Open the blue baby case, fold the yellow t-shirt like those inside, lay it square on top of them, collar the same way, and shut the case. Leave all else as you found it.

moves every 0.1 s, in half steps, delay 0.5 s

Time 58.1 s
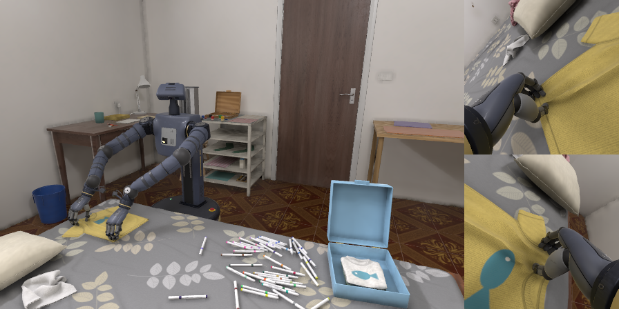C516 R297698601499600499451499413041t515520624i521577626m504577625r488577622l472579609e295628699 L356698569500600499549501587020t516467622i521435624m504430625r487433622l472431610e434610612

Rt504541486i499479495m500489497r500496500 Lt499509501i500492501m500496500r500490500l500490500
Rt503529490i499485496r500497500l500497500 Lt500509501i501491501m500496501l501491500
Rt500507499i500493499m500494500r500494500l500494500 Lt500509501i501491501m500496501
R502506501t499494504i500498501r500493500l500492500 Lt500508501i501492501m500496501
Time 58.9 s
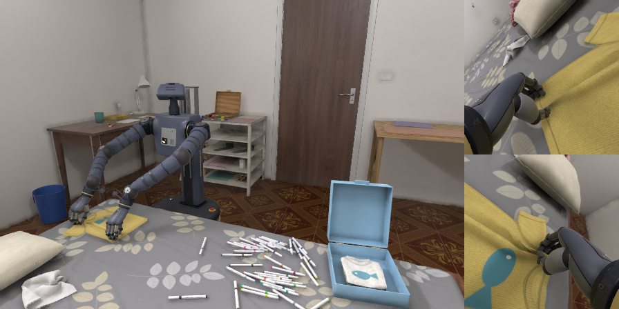C516 R297699601499600499451499413001t517548616i520561622m504567623r488571622l472573609e295629700 L356698569500600499549501587031t515476624i521431625m504428625r487427622l472425610e435610612

Rt499494502l500499500 Lt500497500i500501500m500500501r500504500l500505500
Rt499494502i500504502m500501501r500499500 Lt501487499i500506500m500503500
R500512503t499494502 Lt502479496i500511499m500505499
Lt503473492i500515497m500508498r500502500l500502500
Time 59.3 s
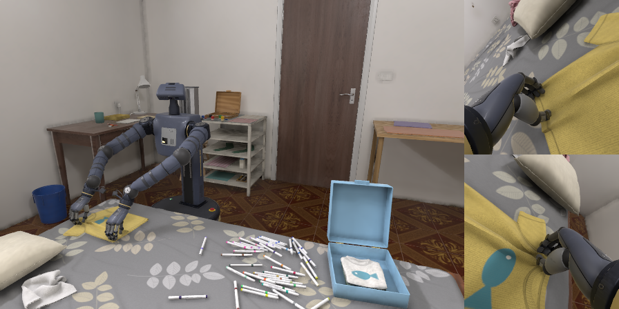C516 R297699601499600499451499413008t516540621i520560623m504564624r488562622l472564609e295629700 L356698569500600499549501587041t515481624i521424625m504426625r487426622l473423610e434610612

R500512503t499493502i501506501m500503501r500503500l500503500 Lt502480493i499513497m500508498r500504500l500504500
Rt499489502i501509501m500506501r500508500l500508500 Lt500495499i500506499m500505499r500505500l500505500
Rt499486502i501511501m500507501r500510500l500511500 L502506501t499506504i500500501m500502501r500505500l500505500
R500510503t500486502i500510501m500507501r500509500 Lt498510505i500498502r500505500l500504500
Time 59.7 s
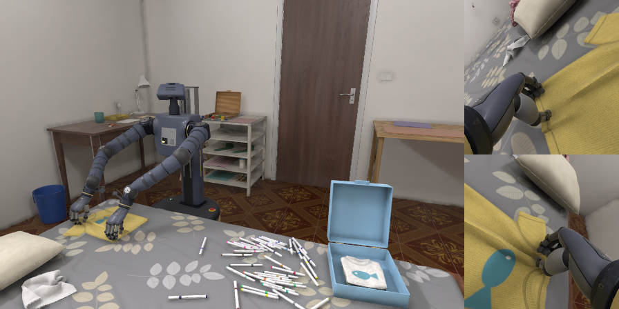C516 R297698601499600499451499413011t516536622i521561624m504564624r488561622l472563609e295629700 L356698569500600499549501587033t515475624i521426625m504427625r487429622l473428610e434610612

Rt500486502i500508501m500506501 L500508500t499508503m500501501r500504500l500504500
Rt500486502i500507501m500505501 Lt499506502i500498501r500504500
Rt500486502 Lt500504502m500501501l500503500
Rt499492502i500500501m500500501r500498500l501498500 L502508501t500504501
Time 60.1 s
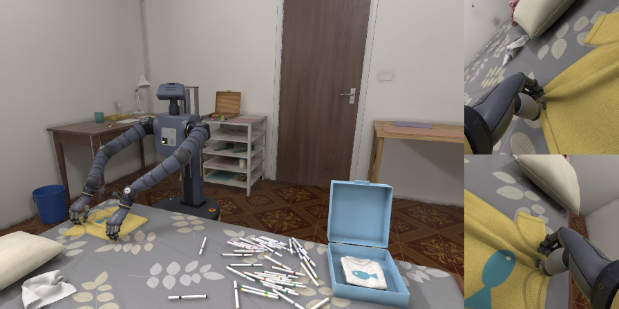C516 R297698601499600499451499413017t515534623i521564624m504567624r488566622l472568609e295629700 L356698569500600499549501587003t517455618i521438623m504435623r487434622l473432610e434610612

Rt500503500i500498500m500499500r500494500l501495500 Lt500505501i500495501m500499501r500498500l500498500
R502512504t501512497i500493499m500496499r500495500 L502508501t499509502i500493502m500496501r500493500l500493500
Rt501518495i500490498m500494499r500496500l500496500 Lt499510502i500492502m500494501r500491500l500492500
Rt501512497i500493499m500496499 Lt500510501m500494501r500492500l500493499
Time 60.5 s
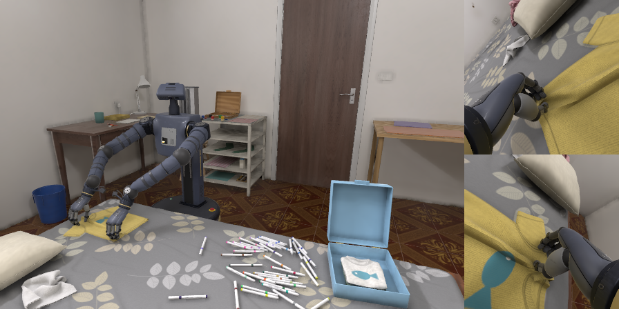C516 R297698601499600499451499413029t515528623i521572625m504571625r488573622l472574609e295628700 L355698569500600499549501587011t516464622i521439624m504436624r487438622l473436610e434610612

Rt500502500i500497500r500498500l500498500 Lt500510501i501493501m500495501
Rt499495502m500499500r500497500l500497500 L503508500t500509501i501492501m500495501
Rt499494502i500500501 Lt500508501i501492501l500499500
Rt499495502m500500501 Lt500502500i500497500m500498500r500504500l500503500
